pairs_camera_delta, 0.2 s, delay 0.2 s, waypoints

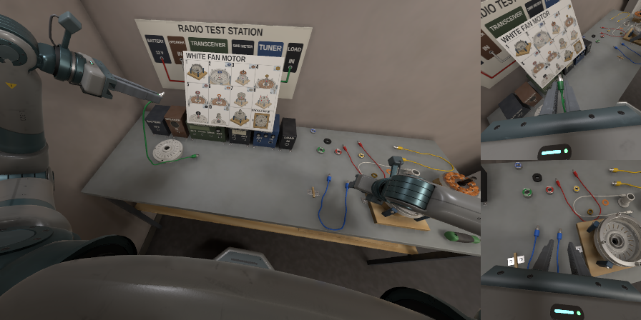R 465 108 634, 25 12 96, 89 37 -28, 37. L -266 -195 495, 54 3 84, 65 62 -44, 15. Base. Camera 663, 0 -59 -81

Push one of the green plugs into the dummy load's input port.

R: position x=+0 y=+0 z=+0 | L: position x=-17 y=-58 z=-85 rotation rx=+2.0 ry=-3.9 rz=-9.2 grip=-15 | base forward=+0 left=+0 turn_left=+0.0
